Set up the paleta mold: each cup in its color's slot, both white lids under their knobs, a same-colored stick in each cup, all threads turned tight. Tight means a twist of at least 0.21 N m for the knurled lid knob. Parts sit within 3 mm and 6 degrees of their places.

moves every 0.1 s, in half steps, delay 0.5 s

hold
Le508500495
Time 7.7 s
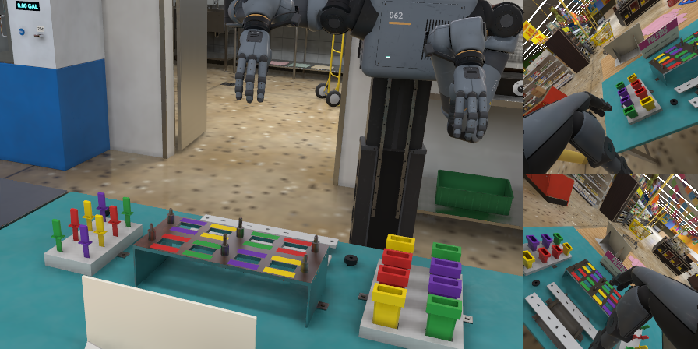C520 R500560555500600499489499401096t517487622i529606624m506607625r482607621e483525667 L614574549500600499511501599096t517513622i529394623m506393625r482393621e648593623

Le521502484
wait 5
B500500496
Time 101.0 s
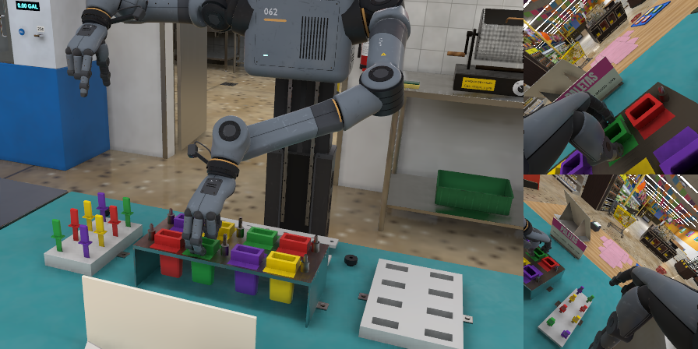C520 R407560549500600499477500403071t517487622i529605624m506544575r487540567e404525663 L475624489501600500535500594032t517480624i525432625m506432625r486457557e567555542

L500498500i500503500
L500492500
L500478500
L504460505
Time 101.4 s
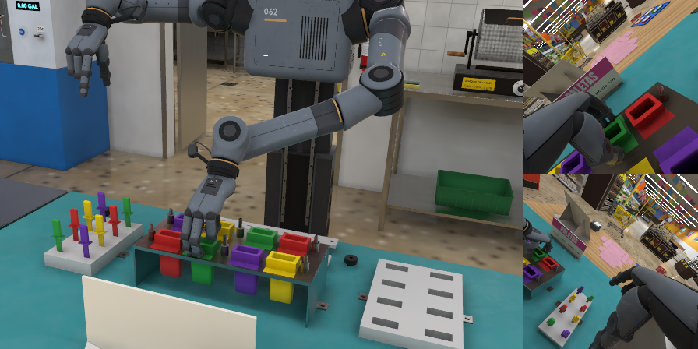C520 R407560549500600499477500403071t517487622i529605624m506544575r487540567e404525663 L475624489501600500535500594047t517485624i527420625m506423625r487459562e567555542

L510440512
L520436530t500501500i500499500m500498500e541476484
L534444555500498500500
L547464573
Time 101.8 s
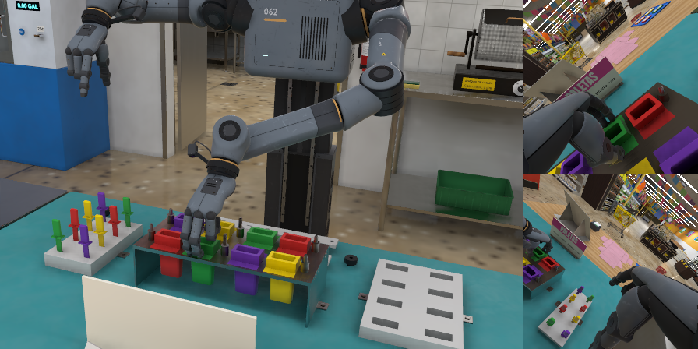C520 R407560549500600500477500403071t517487622i529605624m506544575r487540567e404525663 L475623489501600500535500594045t517484624i526422625m506423625r487459566e568554542

L553482583502498499500t500501500
L555496587502498499500e563510511
L557506588500498500500e561510515
L555518587500498500500e555516520
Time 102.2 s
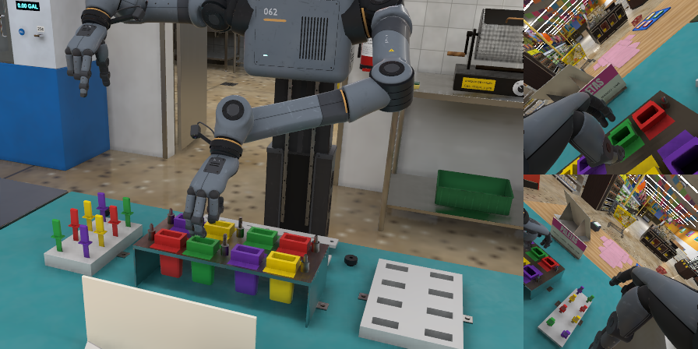C520 R407560549500600500477500403071t517487622i529605624m506544575r487540567e404525663 L479609495500600499534501594047t517484624i526422625m506421625r487459566e577551539

L552530582502498499500e547522523
L544548570502498499500e536526525
L533564550502498499500e523528525
L522576533e512530524
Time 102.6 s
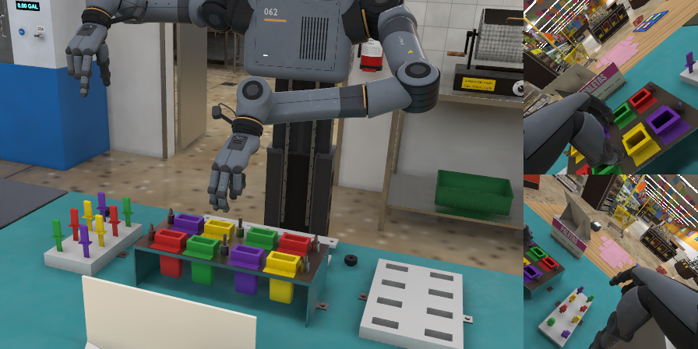C520 R407560549500600499477500403071t517487622i529605624m506544575r487540567e404525663 L489607511500600499533501594048t517485624i526422625m506421625r487459566e590553541

L513582523e502532522
L507578515e498528520
L506568508e496524517
L504554505e495518512
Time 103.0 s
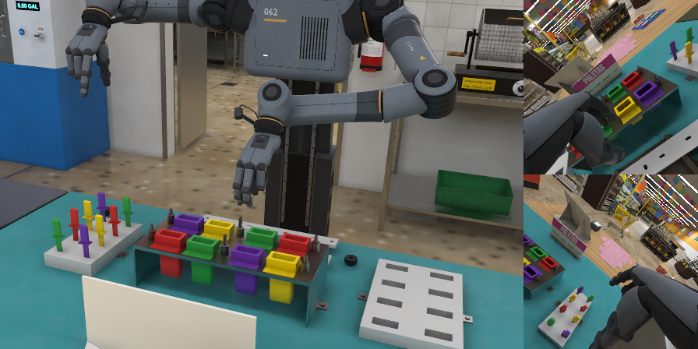C520 R407560549500600499477499403071t517487622i529605624m506544575r487540567e404525663 L499615527500600499532501595048t517485624i526422625m506421625r487459566e599558546

L501536502e494514508
L500520500e497508505
Le498502501
hold
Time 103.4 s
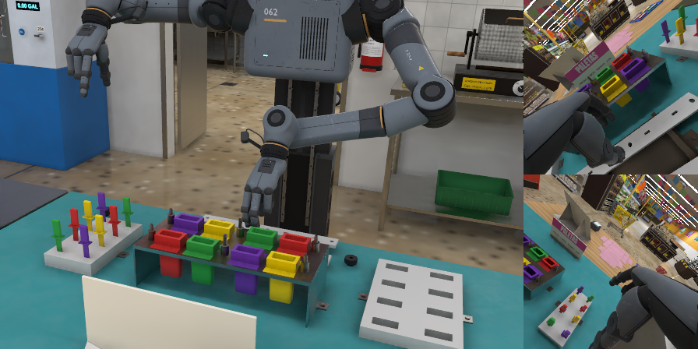C520 R407560549500600500477500403071t517487622i529605624m506544575r487540567e404525663 L502631531500600499531500595048t517485624i526422625m506421625r487459566e599564551

hold
hold
hold
L500508500
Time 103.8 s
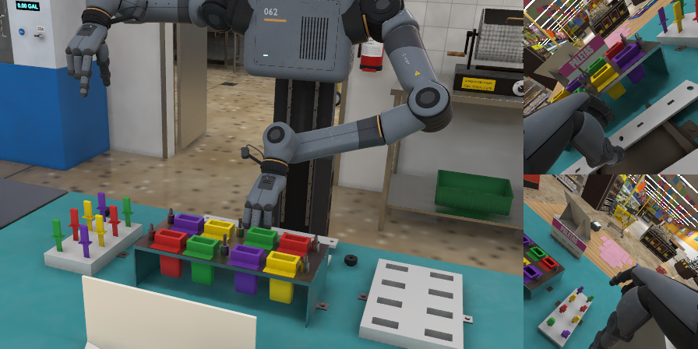C520 R407560549500600500477500403071t517487622i529605624m506544575r487540567e404525663 L502638531500600500531500595048t517485624i526422625m506421625r487459566e598566552

L498518501498498501500
L498526501
L498530501
L500526500
L500518500
L500508500
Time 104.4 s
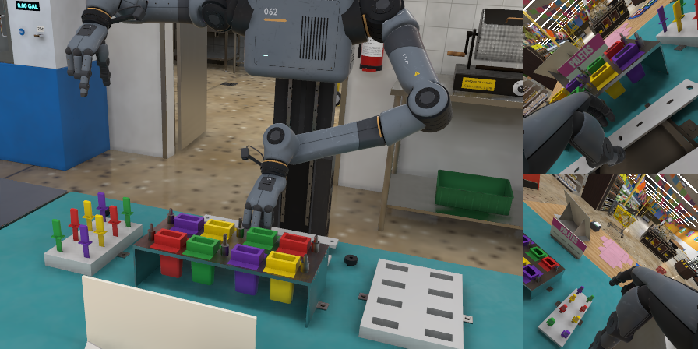C520 R407560549500600500477500403071t517487622i529605624m506544575r487540567e404525663 L502640531500600499531501595048t517485624i526422625m506421625r487459566e597567552

hold
hold
Lt500495500i500505500m500505500
hold
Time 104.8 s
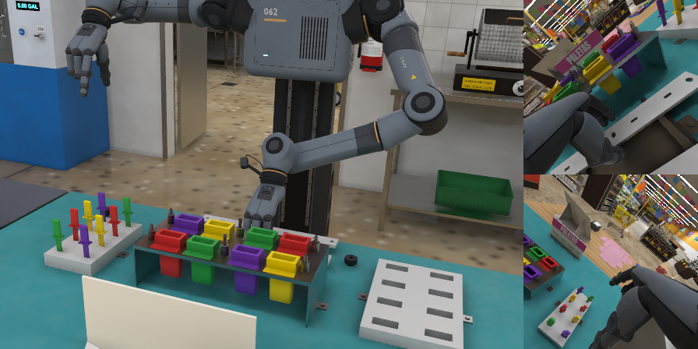C520 R407560549500600500477500403071t517487622i529605624m506544575r487540567e404525663 L501645531500600499531501595048t517485624i526422625m506421625r487459566e596569554

Lt500495500i500505500m500505500
Lt500495500i500505500m500505500
Lt500495500i500505500m500505500
Lt500495500i500505500m500506500
Lt500498500i500501500m500501500
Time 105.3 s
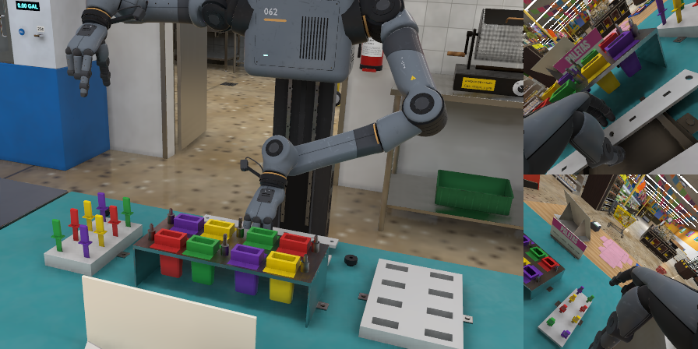C520 R407560549500600500477500403071t517487622i529605624m506544575r487540567e404525663 L501646531500600499531501595043t517483624i526424625m506423625r487459566e596569554

Lt501488497i500505499m500505498r500500499
Lt502477493i499510497m500510496r500500497
Lt503470490i499514496m500514494
Lt503472491r500500497
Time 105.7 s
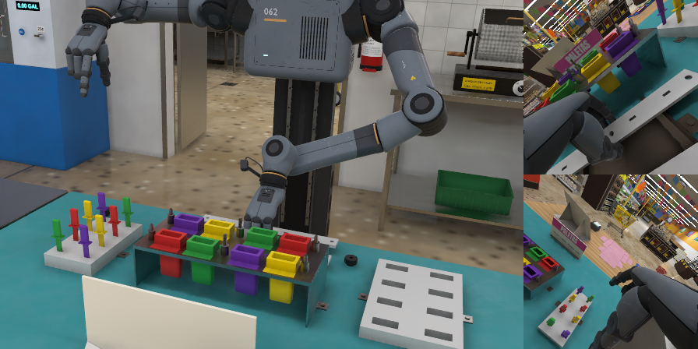C520 R407560549500600500477500403071t517487622i529605624m506544575r487540567e404525663 L501645531500600499531501595033t516479624i526430625m506429625r487459566e596569554

Lt503472491i499515496m500515495r500500497
hold
Lr500500497
hold
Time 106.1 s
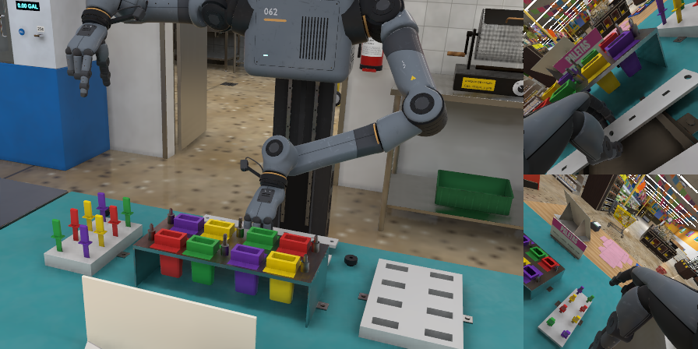C520 R407560549500600500477500403071t517487622i529605624m506544575r487540567e404525663 L501646531500600499531501595030t516476623i526430625m506430624r487459563e596569554

L500492500r500499497
L500478500
L500454497e509480485
L497428497r500499499e511470478
L497410490e511466476
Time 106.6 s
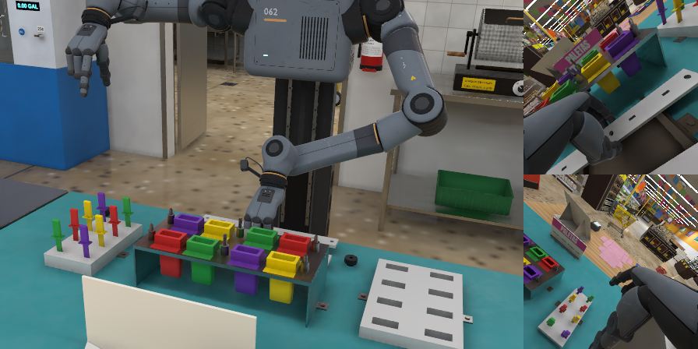C520 R407560549500600500477500403071t517487622i529605624m506544575r487540567e404525663 L501646531500600499531501595030t516476623i526430625m506430625r487459560e596569554

L493400482e508462475
L490400469e501460473
L486406455e494458471
L479422437
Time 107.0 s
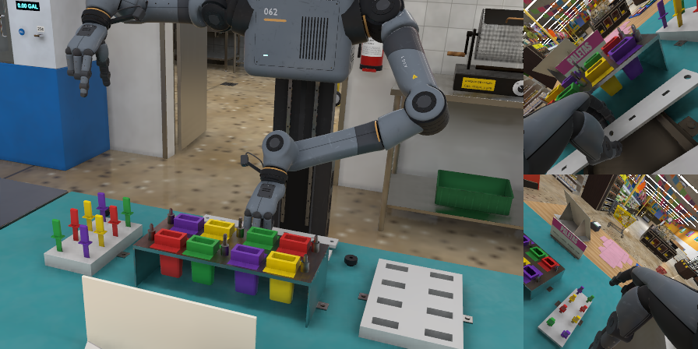C520 R407560549500600500477500403071t517487622i529605624m506544575r487540567e404525663 L501639531499600499531501595030t516476623i526430625m506430625r487458558e598565551

L473440419
L469462409
L467482403e461476478
L469496402500500500500e455478480
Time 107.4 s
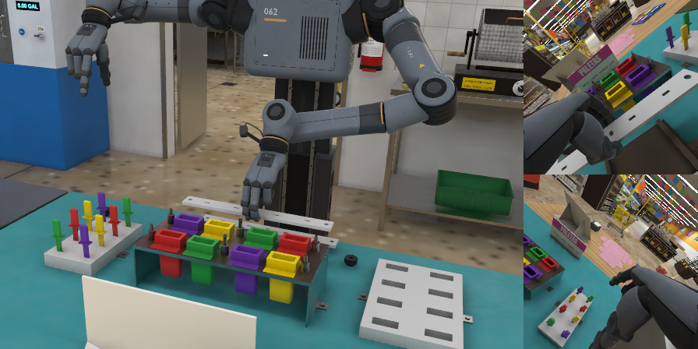C520 R407560549500600499477499403071t517487622i529605624m506544575r487540567e404525663 L500618526499600499531501595030t516476623i526430625m506430625r486457557e598557546

L468502404e453486487
L473510416e455494493
L478522432e461500496
L487528456
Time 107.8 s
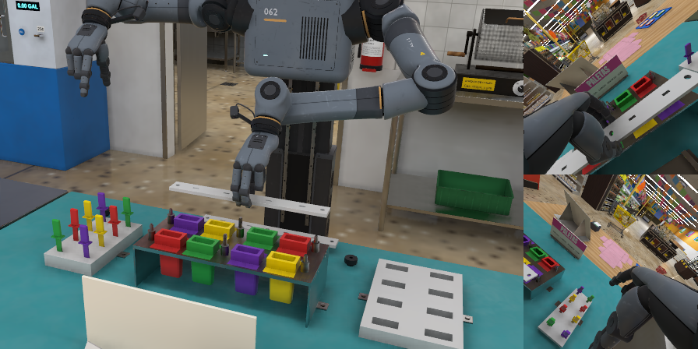C520 R407560549500600499477499403071t517487622i529605624m506544575r487540567e404525663 L494607509500600499531501595030t516476623i526430625m506430625r486457557e592551541

L495526478
L501520494
hold
hold
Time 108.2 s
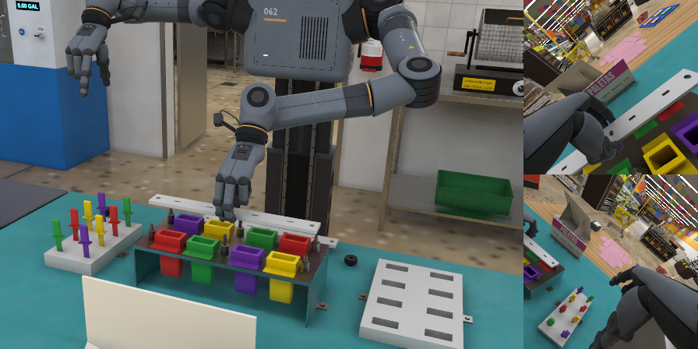C520 R407560549500600500477500403071t517487622i529605624m506544575r487540567e404525663 L487608489500600500531500595030t516476623i526430625m506430625r486457557e582549539

hold
hold
hold
L500502503
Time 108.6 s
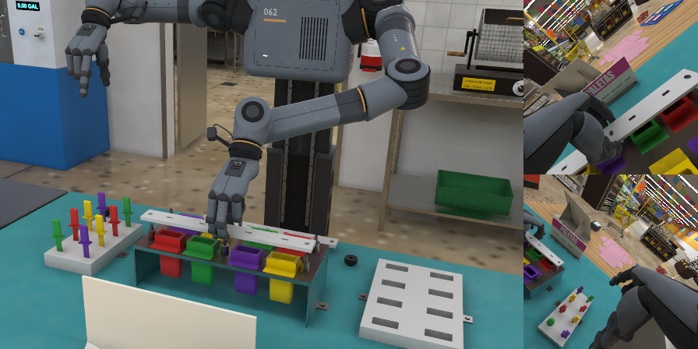C520 R407560549500600500477500403071t517487622i529605624m506544575r487540567e404525663 L486613485500600499531501595030t516476623i526430625m506430625r486457557e580551539

L499504506498502501500
L499506506497502503500
L500508503
L501510502
L501510502
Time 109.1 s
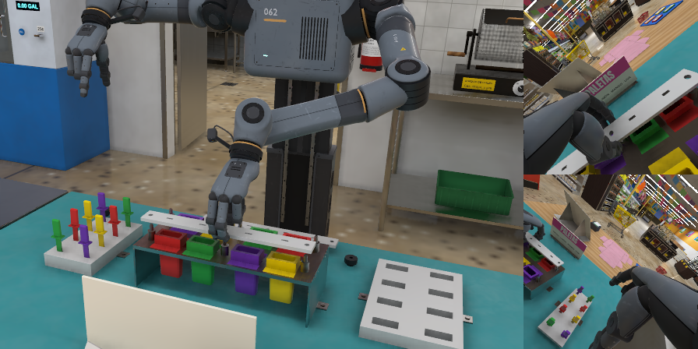C520 R407560549500600500477500403071t517487622i529605624m506544575r487540567e404525663 L486613485500600499531501595030t516476623i526430625m506430625r486457557e580551539

L500510500
L500510500
L500510500
L500508500
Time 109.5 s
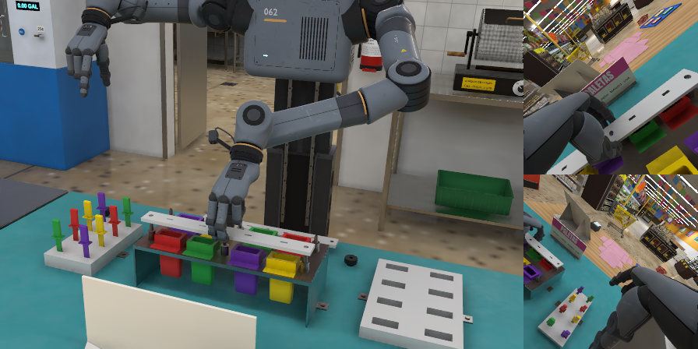C520 R407560549500600500477500403071t517487622i529605624m506544575r487540567e404525663 L486615486499600498531503595030t516476623i526430625m506430625r486457557e580552540

L500508500
L501508502
L501508502
L500508500
